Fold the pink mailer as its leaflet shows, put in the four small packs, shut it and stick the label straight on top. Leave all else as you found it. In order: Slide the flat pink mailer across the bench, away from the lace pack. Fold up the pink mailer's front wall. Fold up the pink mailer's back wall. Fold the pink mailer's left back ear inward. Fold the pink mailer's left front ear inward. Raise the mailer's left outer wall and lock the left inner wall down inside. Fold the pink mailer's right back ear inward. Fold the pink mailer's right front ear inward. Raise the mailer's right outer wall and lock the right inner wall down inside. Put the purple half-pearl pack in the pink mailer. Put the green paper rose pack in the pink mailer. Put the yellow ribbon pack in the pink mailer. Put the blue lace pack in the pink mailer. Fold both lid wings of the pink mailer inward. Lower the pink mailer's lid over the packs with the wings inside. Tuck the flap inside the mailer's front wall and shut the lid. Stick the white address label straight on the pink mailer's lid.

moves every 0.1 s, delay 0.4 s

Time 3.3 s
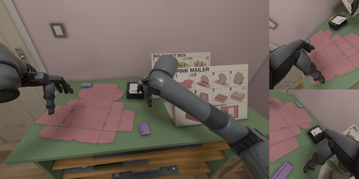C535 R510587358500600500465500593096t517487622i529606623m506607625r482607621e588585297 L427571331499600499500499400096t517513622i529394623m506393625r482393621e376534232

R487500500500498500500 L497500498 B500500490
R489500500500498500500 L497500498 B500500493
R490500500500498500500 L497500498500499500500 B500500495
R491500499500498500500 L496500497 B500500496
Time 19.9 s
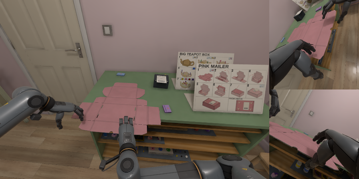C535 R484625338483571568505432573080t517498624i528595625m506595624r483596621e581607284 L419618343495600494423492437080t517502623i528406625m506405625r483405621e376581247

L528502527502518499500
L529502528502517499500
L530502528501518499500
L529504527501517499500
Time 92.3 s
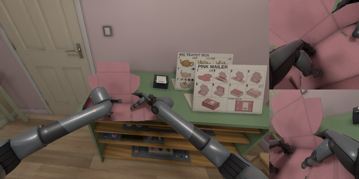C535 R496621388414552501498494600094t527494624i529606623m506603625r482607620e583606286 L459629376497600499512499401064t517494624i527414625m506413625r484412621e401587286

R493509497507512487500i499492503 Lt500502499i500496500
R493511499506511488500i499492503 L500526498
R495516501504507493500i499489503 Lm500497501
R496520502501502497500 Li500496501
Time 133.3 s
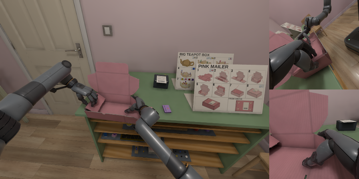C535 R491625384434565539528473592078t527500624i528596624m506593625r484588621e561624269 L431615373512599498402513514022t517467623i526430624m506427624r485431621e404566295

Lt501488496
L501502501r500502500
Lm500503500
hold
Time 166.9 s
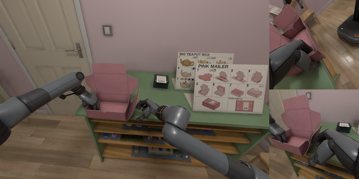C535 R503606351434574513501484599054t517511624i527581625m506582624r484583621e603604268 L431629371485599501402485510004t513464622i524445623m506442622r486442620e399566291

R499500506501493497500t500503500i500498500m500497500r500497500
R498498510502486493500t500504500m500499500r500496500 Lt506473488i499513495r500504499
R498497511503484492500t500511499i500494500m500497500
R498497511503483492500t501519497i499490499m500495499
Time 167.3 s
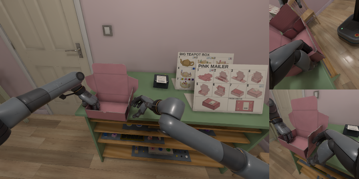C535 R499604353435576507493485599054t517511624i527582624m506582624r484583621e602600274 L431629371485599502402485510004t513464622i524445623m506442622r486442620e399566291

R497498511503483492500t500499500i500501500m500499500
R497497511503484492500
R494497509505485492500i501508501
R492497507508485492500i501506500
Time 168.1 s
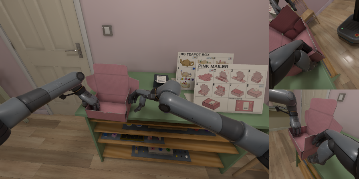C535 R497602359452587491451482585045t517516623i526578624m506579624r485579621e602583287 L431629371485599502402485510004t513464622i524445623m506442622r486442620e399566291

R488502507508484495500
R488504507508484496500
R487507507508484496500
R487510507508484497500i500505500
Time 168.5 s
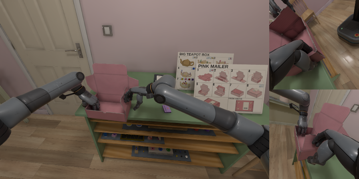C535 R494601361464593494431478569048t517515623i526579625m506579624r485579621e598579293 L431629371485599502402485510004t513464622i524445623m506442622r486442620e399566291

R487512507509484497500
R487516507509485497500i500505500
R487523507506487497500
R488529506503490496500
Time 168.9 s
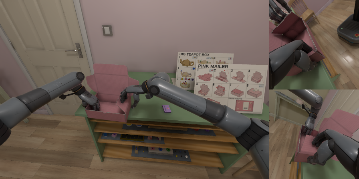C535 R489602364471596498415475546047t517515623i526577625m506579624r485579621e591578298 L431629371485599502402485510004t513464622i524445623m506442622r486442620e399566291

R493521503i500499500
R497509501500499498500t500502500i500500499r500498500
R499504501500500499500t501508500i500497500m500499501r500496500
Rt501513499i500495500m500497500
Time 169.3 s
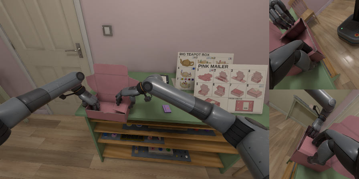C535 R484609367475597504406474523049t517515623i527582625m506578624r485579621e584580302 L431629371485599502402485510004t513464622i524445623m506442622r486442620e399566291

Rt501517499i500494500m500496500
Rt501518498i500494499m500496499 Lr500505498
R499503501499501498500t502527494i499491498m500493498
R500505500499501497500t503532492i499488498m500492498
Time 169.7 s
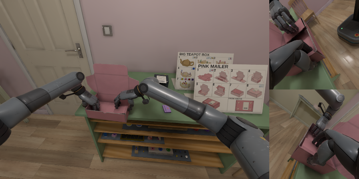C535 R482614367477597504404477518052t517512623i527581625m506579624r485577621e580581303 L431629371485599502402485510004t513464622i524445623m506442622r486442620e399566291

R501506500499500496500m500493498
R500506499499500496500t504530491i499487497m500490498r500495500
R499507500499500495500t504527492i499487497m500490499r501493500
R499508500498500495500i499487497m500490499r501493500
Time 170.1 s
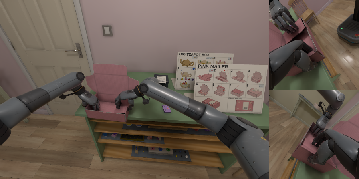C535 R483614367479598504404479518040t516518623i526573624m506576624r485575621e580580303 L431629371485599502402484510004t513464622i524445623m506443622r486443620e399566291

R498509500498500495500
R498511500498500495500
R498512500499500496500r500499500
R498513500499500497500t503520493i500494498m500498499
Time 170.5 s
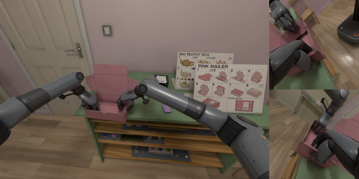C535 R485616367486599503403486519020t516530621i525566623m506568623r485571621e580579303 L430629371484599502402484510004t512465622i524446623m506443622r487443620e399566291

R499515500498500497500
R500517500498501497500
R500519500498501497500
R501520499
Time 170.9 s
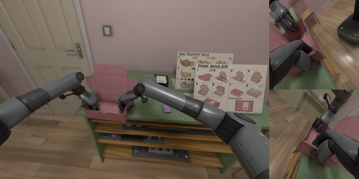C535 R486617367493600502402492519012t516535620i525562623m506564623r486567621e579577305 L430629372484599502402484510004t512465622i524446623m506443622r487443620e399566292

R503520499498500500500
R504520499499500503500
R505520499499500505500r500496499
R506520499499500505500
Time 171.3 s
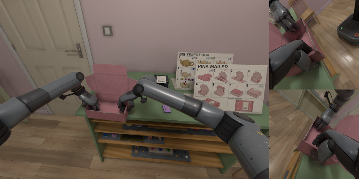C535 R486618368496600502402495519012t516535620i525563622m506565622r486567621e578577306 L430629372484599502402484510004t512465622i524446623m506443622r487443620e399566292

R507520499499500505500e510509492
R507520499499500504500
hold
R505519499498501499500
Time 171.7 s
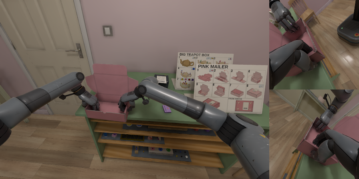C535 R487618367489599503402489519012t516537620i525565622m506566623r486567621e581579304 L431629372485599502402484510004t512465622i524446623m506443622r487443620e399566292

hold
hold
R498514501497500494500t503511496i499491498m500495499r500495499
R493511502496499491500t501504499i500497500m500498500r500498500
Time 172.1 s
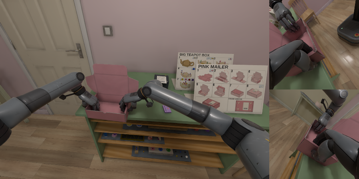C535 R488618367481598505404480518012t516540619i525567623m506568623r485569622e584581302 L431629372485599502402485510004t512465622i524445623m506443622r487443620e399566292

R492513502497500491500t500500499i500501500m500501500r500501500
R493515502497500493500t500501499i500502500
R494513502498500495500r500502500
R493510502499500495500t501505499
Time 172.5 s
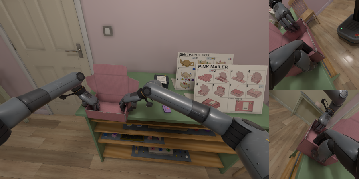C535 R488618367481598505404481518012t516540619i525567623m506568623r485569622e583580302 L431629372485599502402485510004t512465622i524445623m506443622r487443620e399566292

R494510502499501494500t502495503i500504501m500502501r500498499 L501508500
R495511502498501494500t502499502i500502501m500501501r500497499
R496509501499500496500t502506500i500499501r500498499
Ri500496500m500498500
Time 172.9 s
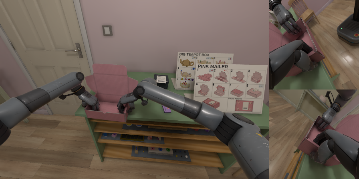C535 R486621367493600501402493517021t515532620i526569623m506569623r485570622e578578305 L431629371485599501402484510004t513465622i524446623m506443622r487443620e399566291

R501502501 L502508501
Rt501507499i500499500m500499500
Rt501504499i500501500
Rt501505499i500500499
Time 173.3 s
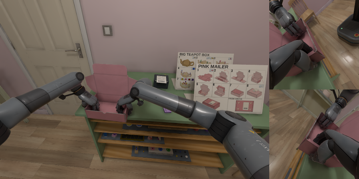C535 R484624367501600500402501518029t516525623i526571624m506571624r485568621e574577306 L431629371485599502402485510004t513465622i524445623m506443622r487443620e399566291

R500502501499501501500t502515496i500494498m500497499r500498500 Li499511495m500502499
R502503501499501502500t503526491i499488497m500494498r500497499
R503502500500500503500t504530489i499487497m500492497r500496499
R503502500501500503500t504529489i499487496m500492497r500495499
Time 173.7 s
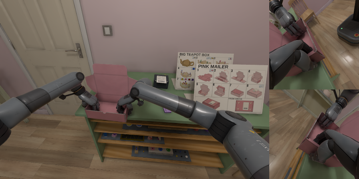C535 R485624367501600500402501517027t516527623i526569624m506570624r485568621e574577306 L431629371485599501402485510004t513465622i524445623m506443622r487443620e399566292

R503502501501500505500t504527490i499486496m500492498
R503501501501500507500i499487496m500492498r500495499
R503500500501501509500t503523491i499488497r500496499
R503499500501501509500i499489497m500494499r500496499
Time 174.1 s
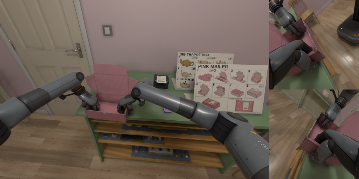C535 R486625367499600500402499518020t516531622i525567623m506568624r486568620e576578305 L431629371485599502402485510004t513465622i524445623m506443622r487443620e399566291

R502499500501500509500t503520492i499489497m500495499r500498500
R503499501501500508500t504520492i499488496m500494498
R503499501501500505500i499486495m500493497r500497500
Rt504520491i499485494m500492497r500496499
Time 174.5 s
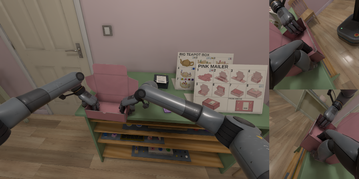C535 R488625367490599502402490518005t516540620i525560622m506562622r486563620e581581302 L431629371485599502402484510004t513465622i524445623m506443622r487443620e399566291

Rm500491497
Rr500495498
hold
hold
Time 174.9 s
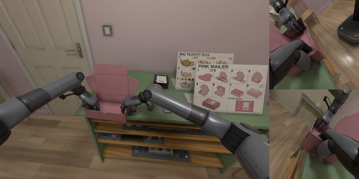C535 R489624366479598503404479517004t516541620i525561623m506562623r486564620e584584299 L431629371485599502402485510004t513465622i524445623m506443622r486443620e399566291

hold
hold
R501500502t503519492m500491496
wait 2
R500501501
R500501507t503516494i499487495 L500508505t506476490i499509496m500501500
R501501517t502513495i499489496m500492496r500496499 L501508516t505478492i499508497r500504498
R501501519499501497500t502511496i499490497m500493497 L501508518t505481493i499507498m500500501r500503498
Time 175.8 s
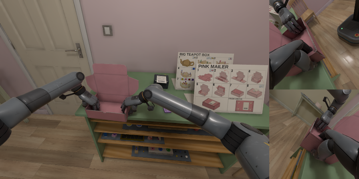C535 R489624366479598503404479517003t516541621i525561623m506562624r486563620e584584299 L431629371485599502402485510004t513464622i524445623m506443622r486443620e399566291

R499503512498501492500t502510497i499491497r500497499 L501508510t504482494
R496503504498500490500t502510497i500492497m500494497 Lt504483494i500506498r500502499
R496504501499500489500t502510497i500493498r500497499
R495506501498500488500i500494498 L498508500t504484494m500500499
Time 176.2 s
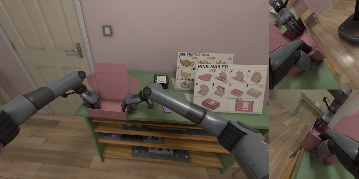C535 R489624371480598503404480517004t516540621i525560623m506561624r486563620e582584301 L432629375485599501402485511004t513464622i524445623m506442623r486443620e403567294

R495507501497500488500i500495498m500496498 Lt504484495i500505499r500502499
R495509501497500488500t502511496e483488508
R495510501498500488500 Lt504485495
R496510501498500491500i500497499
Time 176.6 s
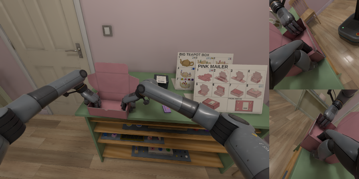C535 R489625373495600501402495518004t516539622i525559623m506560623r486561620e576580305 L432629377485599501402485510005t513464622i524444623m506442623r486442619e406567296

Ri500498500m500498500 Lr500501499
L499508501t503485495
hold
R499507501499500499500m500498499
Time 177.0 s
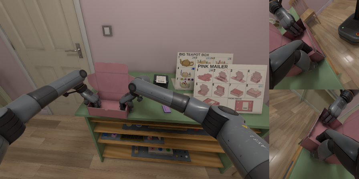C535 R488626373512599498402513518005t516537622i525558622m506559622r486560620e568574309 L431629377485599502402485510005t513465622i524445623m506441623r486442619e406567297

Rt502512496 L500508501
hold
R500505501 L500506501
R500502501500500500500 L499504500500500500500
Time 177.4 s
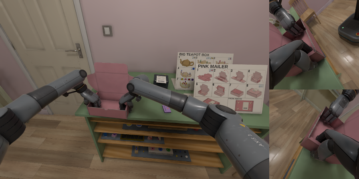C535 R488626373514599497403514518005t516537622i525558623m506559622r486560620e567573309 L431629377485599501402485510005t513465622i524444623m506441623r486442619e406567296

R507500500500499500500m500497499 L506502496500499500500
R519500498500497500500i500497499 L518502491500497500500
R528500495500496500500 L528502486500496500500r500501500
R532500494500496500500i500496499 L533502484500496500500e489499492
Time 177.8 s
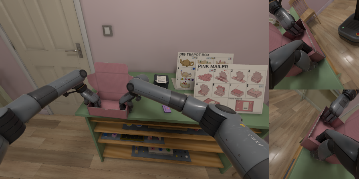C535 R488626373515599497403515518005t516537622i525558623m506559622r486560620e567573309 L432629377485599501402485510005t513465622i524444623m506441623r486442619e406566296

R533501494500496500500i500496499 L533502484500496500500e491499493
R532501494500496500500i500496499 L533502485500496500500t503485495i499507498m500502500e493498494
R532501494500496500500 L533502485500496500500
R532501494500496500500 L533502484500495500500
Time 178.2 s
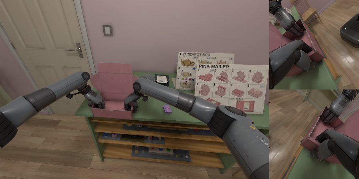C535 R497626371515599498402515513005t516537622i525559623m506560622r486561620e573573307 L440629372485599501401484506005t513464622i524444624m506441623r486442619e402567293

R532501494499496499500 L533502484500495500500
R533501494499496499500 L533502484500496500500
R525500496500497500500 L525502488500497499500
R512501499e507495497 L512502494
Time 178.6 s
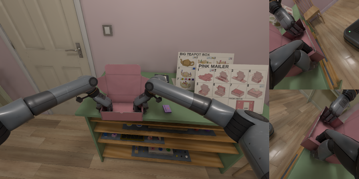C535 R511625368515599500401515507005t516537622i525559623m506560622r486561620e585574303 L455628366484599500401484499005t513465622i524444624m506442623r486442619e399566291

Re501497500
hold
hold
R500501500 B501500501
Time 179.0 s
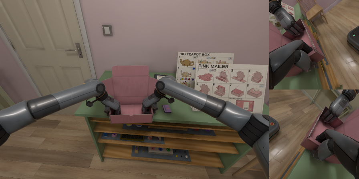C535 R523625366515599501401515502005t516538622i525559623m506560622r486561620e593573298 L466628360484599499401484494005t513464622i524444624m506442623r486442619e399566291

B503500500
B504500500
Lt502485495i499508497
hold
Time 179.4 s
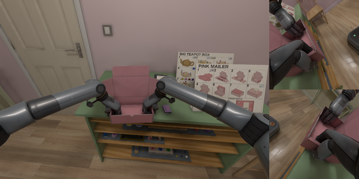C535 R523625366515599501401515502005t516538622i525559623m506560622r486561620e593573298 L467628360485599499401485494005t513464622i524444624m506442623r486442619e399566291

B501500500
B502500500
B503500500
B504500500
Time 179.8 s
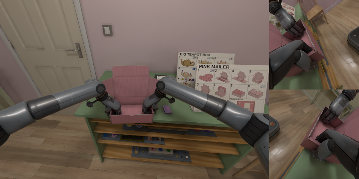C535 R523626366515599501401515502005t516538622i525559623m506560622r486561620e594573298 L467628360485599499401485494005t513464623i524444624m506442623r486442619e399566290

B505500500
B505500500
B505500500
B505500500
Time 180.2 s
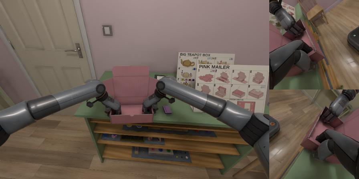C535 R523626366515599501401515502005t516538622i525559623m506560622r486561620e593573298 L467628360485599499401485493005t513464623i524444624m506442623r486442619e399566291

Lr500500501 B504500500
B503500500
B503500500
Lr500502499
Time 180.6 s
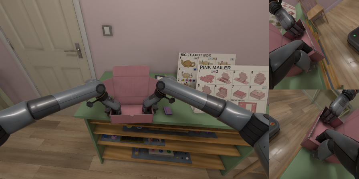C535 R523626366515599501401515502005t516538622i525559623m506560622r486561620e593573298 L467628360485599499401485493005t513464623i524444624m506442623r486442619e399566290

hold
hold
R500500500 L500500500500500500500
Ri500497499m500495498r500498499
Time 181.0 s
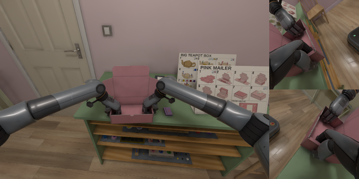C535 R523626366515599501401515502005t516538622i525559623m506560622r486561620e593573298 L467628360485599499401485493005t513464623i524444624m506442623r486441620e399566291

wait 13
R501500513 L501500514
R503500526500501500500 L503500528500501500500
R504501532 L504500534t503487496m500500499r500501500
R503500530500501500500 L503500531500501500500t503485496i499509497m500501500
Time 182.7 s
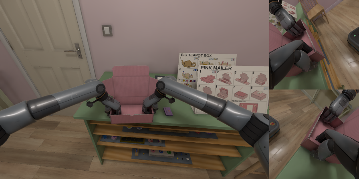C535 R523626366515599501401515502005t516537622i525559623m506560622r486561620e593573298 L467628360485599499401485493005t513464623i524444624m506442623r486442620e399566290

R501500517 L502500518t503484495
R500500505 Lm500502500
L500500500i499510496
hold
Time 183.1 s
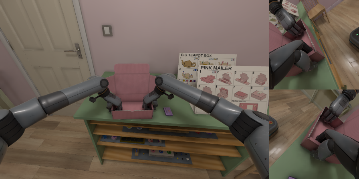C535 R524626375515599500401515502005t516538622i525559623m506560622r486561620e587572302 L468628370485599498401485494005t513464623i524444624m506442623r486442620e407568296

hold
hold
hold
L500499499
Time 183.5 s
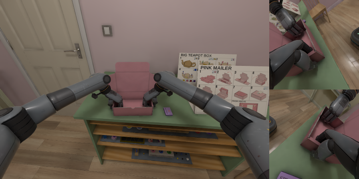C535 R524626380515599500401515503005t516537622i525559623m506560622r486561620e582572304 L468628375485599498401485495005t513464623i524444624m506442623r486442620e412568299

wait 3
Rt501506499i500498500m500497499r500499500 Lt501492497i500505498r500501500
Rt500499500i500499500m500499500r500499500 Lt499500500i500501500m500501500r500501500
Ri500501500m500501500r500501500 Lt500501500i500499500m500499500r500499500
R500500500t500499500i500502500m500502500r500502500 Lt500501500i500498500m500498500r500498500
Rt500499500i500503500m500503500r500503500 Lt500501500i500498500m500497500r500497500
Rt500498500i500503500m500503500r500503500 Lt500502500i500497500m500497500r500496500
Rt501488500i501509501m500509501r499509501 Lt502508500i501490500m500491501r499491500
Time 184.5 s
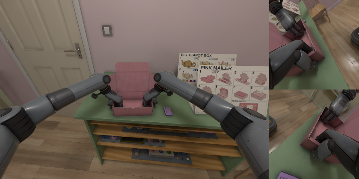C535 R524625380515599500401515503007t516536623i525559624m506560623r486561620e583572304 L468628374485599498401485495007t512466623i524443624m506442624r486442620e411568299

Rt501483501i501515501m500515502r499512501 Lt503513500i502484500m500486501r499490500
Rt501479501i502519501m500517502r498517501 Lt503517500i502482500m500482500r499485501
Rt500480500i502521500m500518501r499515501 Lt502513500i502483500m500488500r499488501
Rt500485500i502521500m500514500r499514500 Lt502507500i501487500m500491500r499492500
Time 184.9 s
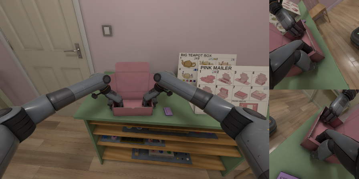C535 R524625380515599500401515503013t516534623i525563624m506563623r486564620e583572304 L468628374485599499401485495012t512468623i525440624m506438624r486438620e411568298

Ri502519499 Li501490500
Ri501514499 Lm500498500
Ri501510498m500501500
Lm500501500
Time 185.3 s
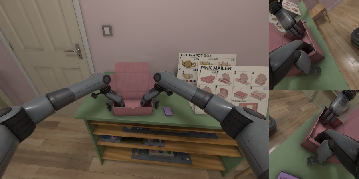C535 R524625380515599500401515503057t517510624i527583625m506584625r484583621e583572304 L468628374485599499401485495047t516485623i526422624m506421624r485422621e411568299

Ri500503499m500499500 Li500497501
R500491500i500499500 L501491500
R500470500i500497501 L501471500i500498501m500501500
R501454500i499493501 L501454500i500503500e496478500
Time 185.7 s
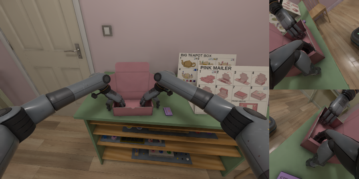C535 R524625380514599500401514503073t516504624i528597624m506590624r484589621e583572304 L468628374486599499401485495052t517486623i527417624m506418624r484420621e411568299

R504452497i499492501 L501449498i500505500e498474502
R515463494500498502500 L500462498e500482502
R533479491500496505500 L500483500
R542499491499496506500e529500482 Li500501500
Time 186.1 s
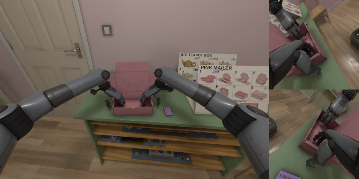C535 R524616379515599500401515503073t516504624i528597624m506589624r484589621e583570304 L468619374485599499401485495053t517486623i527415625m506419624r484420621e411565298

R542516492498497507500e525506482
R538528494499498507500
R535535496499499506500
R526528498499499505500 L500499500
